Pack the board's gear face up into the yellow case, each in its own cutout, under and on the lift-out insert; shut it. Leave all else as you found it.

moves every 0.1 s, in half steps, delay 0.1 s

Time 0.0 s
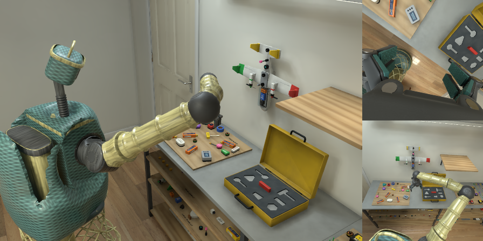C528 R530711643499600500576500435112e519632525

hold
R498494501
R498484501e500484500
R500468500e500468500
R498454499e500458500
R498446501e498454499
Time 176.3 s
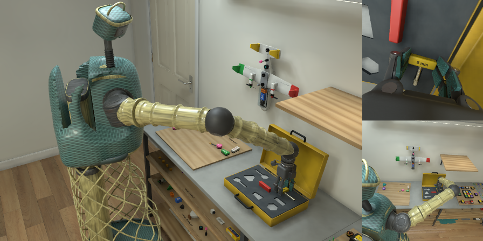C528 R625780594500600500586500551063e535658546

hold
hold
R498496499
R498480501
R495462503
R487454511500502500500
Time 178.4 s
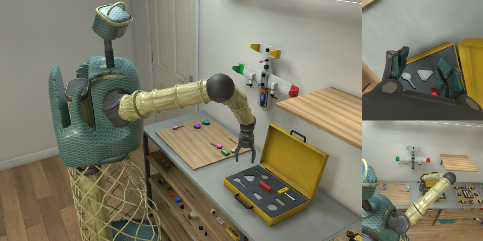C528 R582767647500600500597500478071e538630568

R481500611500536500500e524492598
R487500613502536501500e520494599
R492502610502534499500e518500599
R495504605502532499500e515506594
R502504596502530501500e511508586
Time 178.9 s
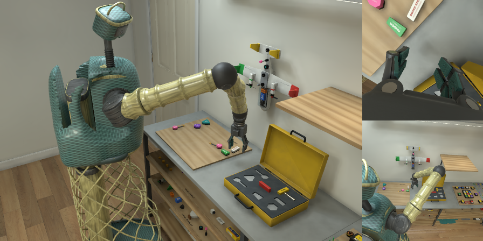C528 R577767677500600499585500447071e544628595

R503506584500526500500e507512577
R505508572500522500500e507514564
R506510560502518499500e506514554
R505512547502512499500e505516541
R503514534500508500500
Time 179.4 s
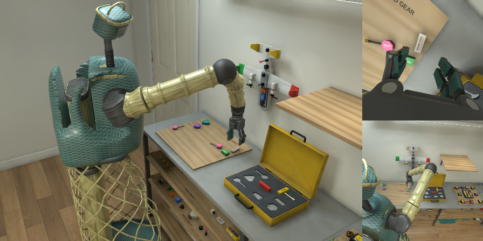C528 R578769699500600500570500429071e547631616

R502516523
R502516515
hold
hold
R500500500
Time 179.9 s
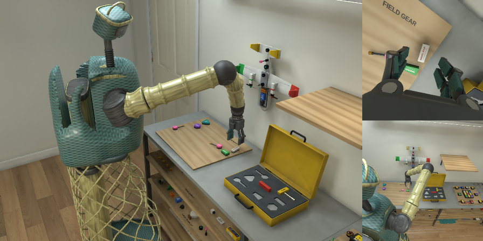C528 R579773705500600500568500426071e547635622

hold
hold
hold
R501500498
hold
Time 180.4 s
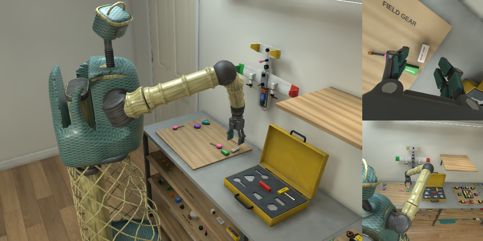C528 R579773704500600500568500426071e547635622

hold
hold
Re504510487
Re512532464
Re517548449
Re517556447
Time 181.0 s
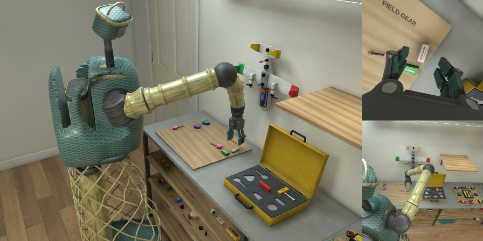C528 R579773704500600500568500426071e549638618

R500502500e515562446
Re513564448
Re511566453
Re508564457
R500502500e507568462
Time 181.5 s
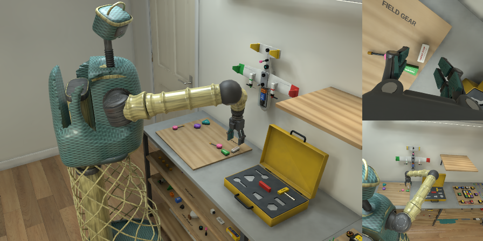C528 R579773704500600500568500427071e553654605

R498502499e504574457
Re502574463
Re499556473
hold
hold
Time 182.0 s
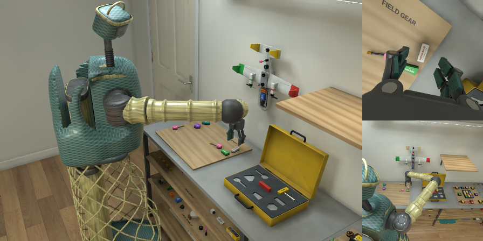C528 R579773704500600500568500427071e553672595

hold
hold
hold
R501522502500502500467
R503544505e503530511
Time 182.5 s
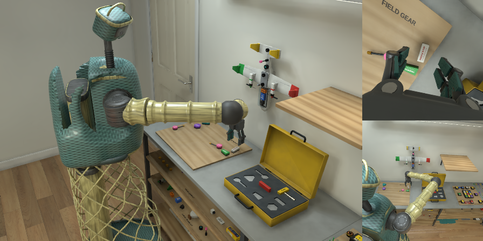C528 R579773704500600500568500427071e553673595

R503556505500502500500
R502552501
R498542499e500528506
R498528499
R498514499
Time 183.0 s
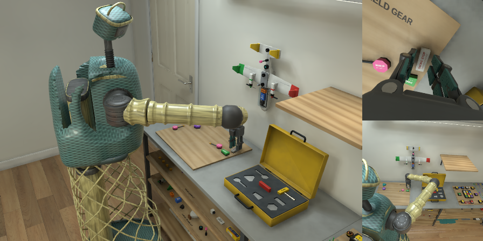C528 R580786705500600500567500426038e554680598

hold
hold
R500500500500500500462
hold
hold
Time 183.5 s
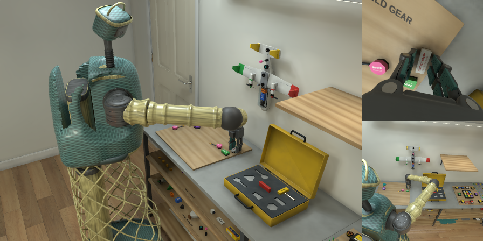C528 R580788705500600500567500426034e554681598

hold
R499494502
R500474500
R499452496500498500500e502474486
R499438483500492500500e498468470
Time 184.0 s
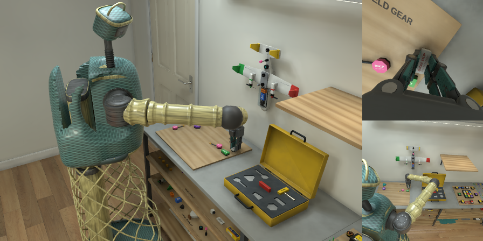C528 R580784705500600500567500426021e554680598

R501434467500486500500
R502438449500482500500
R503448432499478502500e486466432
R505462416499472502500e480480415
R507472402499470502500e476482410
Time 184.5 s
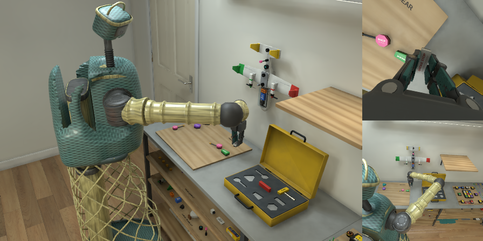C528 R580769692500600500578500438021e552670585

R509482394498470499500e472488409
R510490393498470499500e467494405
R512496391498468501500e465498411
R516498392499468502500e462496414
R520500393500470500500e462496423
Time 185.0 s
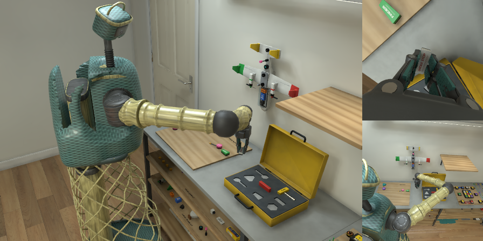C528 R583765663500600500593500463021e543667560

R520500391498470499500e458502422
R522498392498470499500e457502425
R524500393499468502500e457504432
R528500396499468502500e457500438
R531500399498468499500e459502445
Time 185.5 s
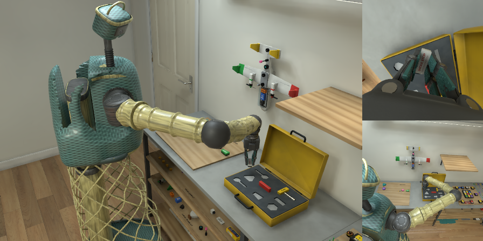C528 R590765634500600501600500492021e532667538

R535498400498470499500e464504452
R537498398498470499500e463504454
R539500399498468499500e467504462
R540500401498468499500e470504467
R543498406500470500500e475504472
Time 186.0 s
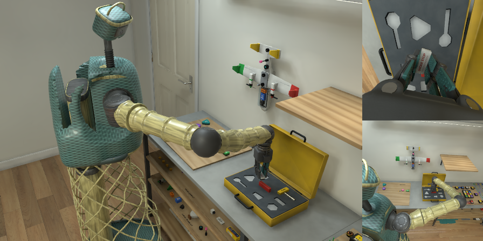C528 R600765606500600500598500521021e521668525

R543500413500472500500e479508478
R539504420498474499500
R536506431498476499500
R533508443498482499500
R528510452498486499500
